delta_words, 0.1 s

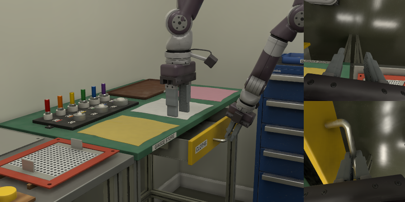R 294 500 1490, -34 92 19, 80 39 -46, 12. L 67 272 1032, 1 100 0, -60 1 -80, 44. Base. Camera 1262, 0 23 97, 100 1 0

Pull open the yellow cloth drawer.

R right 7 down 1 near 4 tipaway 0 close 12 L near 1 tipaway 0 B500500500
